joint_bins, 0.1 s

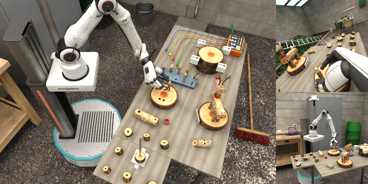R joints -17 38 122 105 -70 63, 650 -63 937, 79 -22 -57, -26 -96 0, 22, tips 21 36 176, 22 97 178, 9 62 102, -14 57 93, -31 56 82. Torso joints 595. Base. Camera 450 -933 2026, 0 60 -80, 100 -1 0

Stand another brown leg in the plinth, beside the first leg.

128 126 130 128 128 128 42 128 128 128 128 128 128 128 128 129 128 128 128 128 128 128 128 128 128 128
